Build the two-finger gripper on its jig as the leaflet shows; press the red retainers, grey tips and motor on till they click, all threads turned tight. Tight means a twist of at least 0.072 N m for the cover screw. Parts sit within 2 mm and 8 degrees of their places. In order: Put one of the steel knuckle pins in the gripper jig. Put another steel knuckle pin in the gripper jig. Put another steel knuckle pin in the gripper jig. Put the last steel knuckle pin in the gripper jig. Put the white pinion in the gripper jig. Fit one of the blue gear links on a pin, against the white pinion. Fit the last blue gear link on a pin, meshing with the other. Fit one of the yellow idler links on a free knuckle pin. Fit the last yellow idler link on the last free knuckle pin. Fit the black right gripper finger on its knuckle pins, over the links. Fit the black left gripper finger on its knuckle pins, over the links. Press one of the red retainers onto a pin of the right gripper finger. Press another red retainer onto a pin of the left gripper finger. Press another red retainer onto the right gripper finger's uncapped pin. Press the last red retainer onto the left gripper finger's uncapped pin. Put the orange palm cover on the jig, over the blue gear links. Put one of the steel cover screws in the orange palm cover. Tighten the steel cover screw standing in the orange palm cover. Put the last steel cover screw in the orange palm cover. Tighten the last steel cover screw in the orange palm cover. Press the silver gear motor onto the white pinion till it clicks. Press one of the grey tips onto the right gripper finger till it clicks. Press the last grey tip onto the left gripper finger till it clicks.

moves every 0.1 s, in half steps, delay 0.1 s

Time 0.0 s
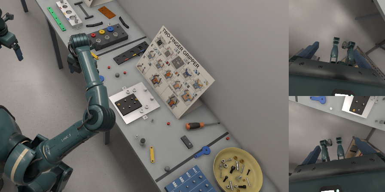C558 R463732415500600499588500453110e486688344 L379732442501600500588500453110e305690433

hold
B504500496
B513500487
B525499474
B537498461
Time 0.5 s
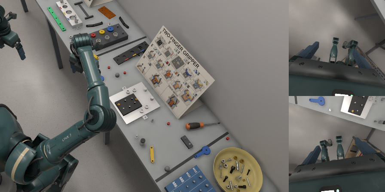C558 R468731415500600499586500449110e489688344 L385732446501600501586499449110e311690441

B548497450
B556496442
B560495437
B562494435
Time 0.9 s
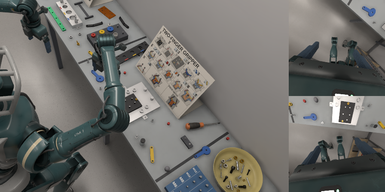C558 R493732418500600499576500435110e501688344 L417732463501600500576500435110e343690469

B562495435
B559495438
B553496444
B545497453
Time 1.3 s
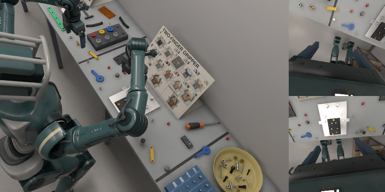C558 R522732415499600499563500422110e515688341 L456732473501600500562500422110e384690494

B535498463
B524498475
B511499488
hold
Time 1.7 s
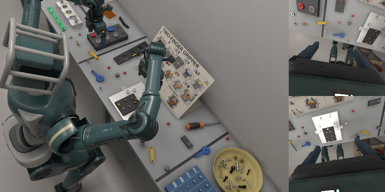C558 R534732412499600499556500417110e521688339 L473733476500600500556500417110e403690502

hold
hold
hold
hold
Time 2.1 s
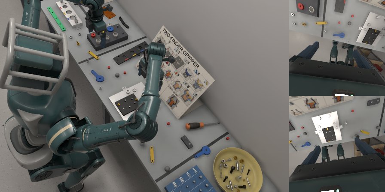C558 R533732412499600499556500417110e521688339 L472732475501600500556500417110e402690502

hold
L494518505498500502460
L487540511496500504460
L480566520495500509460
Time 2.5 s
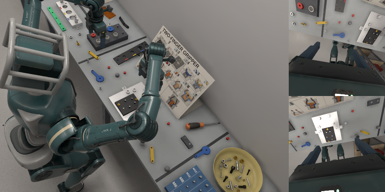C558 R533732412499600499556500417110e521688339 L471737476499600499556499417095e402692503

L472586527493500513460e486538525
L468600529491500513460e484546528
L467604529491500513460e484548528
L467604529491502513460e488548523
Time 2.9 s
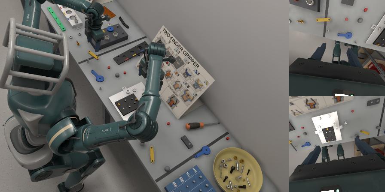C558 R533732412499600499556500417110e521688339 L464758482489599493556500417059e398702510

L468602529491502513461e490548521
L468598529491500513500e492548519
L470590527493500513500e495540514
L476576522495500511500e499530510
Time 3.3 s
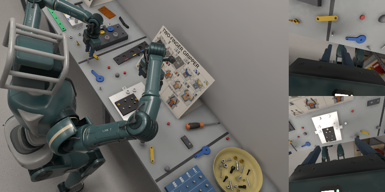C558 R533732412499600499556500417110e521688339 L457780489479597486555500417023e397712514

L482560518495500509500e499534510
L489540511e499530508
L494524505e497524506
L498512500500500500500
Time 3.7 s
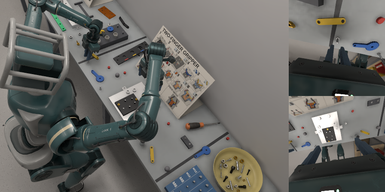C558 R533732412499600499556500417110e521688339 L454789491476596484555500417020e396718515

L500504500
hold
hold
hold
L504510504
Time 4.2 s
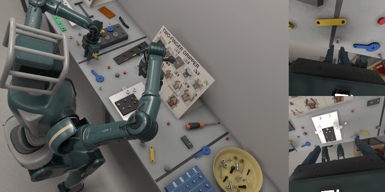C558 R533732412499600499556500417110e521688339 L454790491476596484555500417020e396719516

L509518507
L507524505
L502524502
L500522500
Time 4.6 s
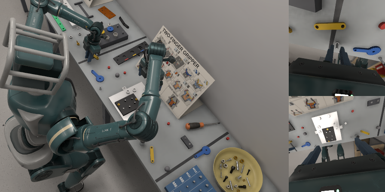C558 R533732412499600499556500417110e521688339 L455795492475595483555500417020e398721516

L500516500
L500508500
hold
hold
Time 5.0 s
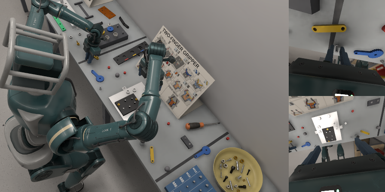C558 R533732412499600499556500417110e521688339 L455797492475596484555500417020e399721516

L500500500500500500480
hold
hold
hold
hold
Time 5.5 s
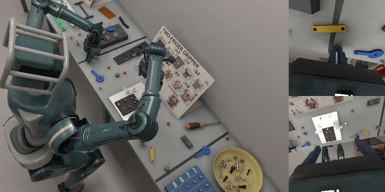C558 R533732412499600499556500417110e521688339 L455797492475596484555500417007e399721516

hold
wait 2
L500482500
L502466498
L513460489
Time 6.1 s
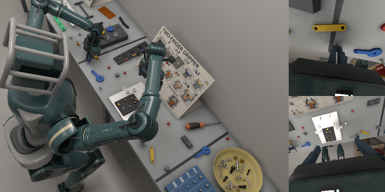C558 R533732412499600499556500417110e521688339 L455793492476596484555500417007e398720516

L530462477
L560476458e569476488
L589494438e604478478
L600502429e616488469
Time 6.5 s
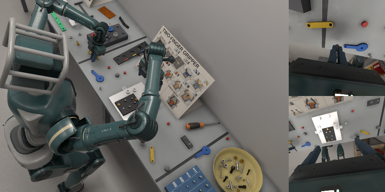C558 R533732412499600499556500417110e521688339 L468788483475595484555500417007e412716513

L602502426e611496462
L602500426e610500452
L604500426e605506444
L604500426e602510434
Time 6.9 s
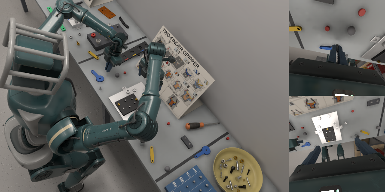C558 R533732412499600499556500417110e521688339 L490788467475595484555500417007e437716503

L602502428
L600500431
L596502433
L581502442
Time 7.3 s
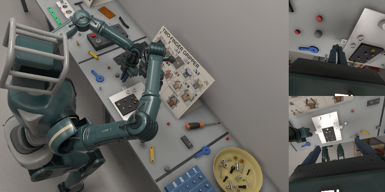C558 R533732412499600499556500417110e521688339 L513788452475595484555500417007e457720485

L564500454
L545500470
L529502483500500500500
L514500495
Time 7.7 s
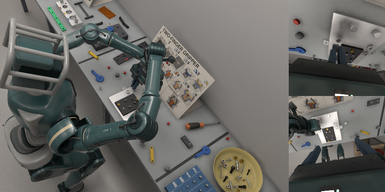C558 R533732412499600499556500417110e521688339 L523788444475595484555500417007e465725473

hold
L500500500
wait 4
L500502502
L500506504
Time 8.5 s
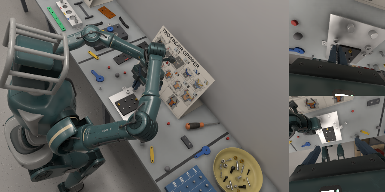C558 R533732412499600499556500417110e521688339 L524788444475596484555500417007e466725473

L501508506500500498500
L503510506
L503510506
L500510504
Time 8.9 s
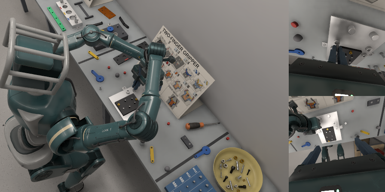C558 R533732412499600499556500417110e521688339 L524790445476596484555500417007e466726473

L500508502
L500506502
L500506500
L500508500
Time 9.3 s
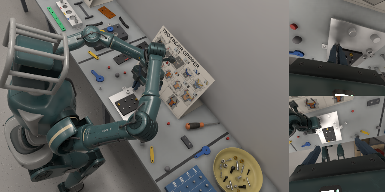C558 R533732412499600499556500417110e521688339 L524792446476596484555500417007e466727473

L500508500
hold
L500502500
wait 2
L500502500500500500510
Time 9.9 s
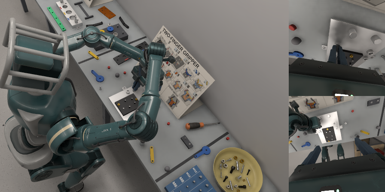C558 R533732412499600499556500417110e521688339 L524793446476596484555500417007e466728473

L500502500502500500506
hold
hold
L500490500
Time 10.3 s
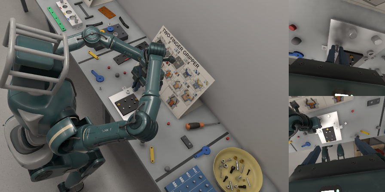C558 R533732412499600499556500417110e521688339 L524793446476596485555500417013e466727473

L500464500
L492450501e491466507
L470462501e478460528
L442480501e461462554
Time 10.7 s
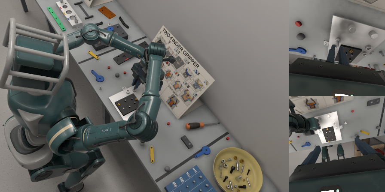C558 R533732412499600500556500417110e521688339 L521785446476596485555500417013e463721476

L412492504e442464574
L390496504500502500507e431466579
L378498503e424466573
L378500503e425470563
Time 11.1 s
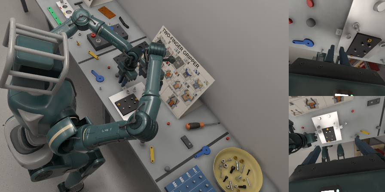C558 R533732412499600499556500417110e521688339 L499784446477596485554500416020e449713492

L388500504e430476551
L406504503
L434516502
L462526501
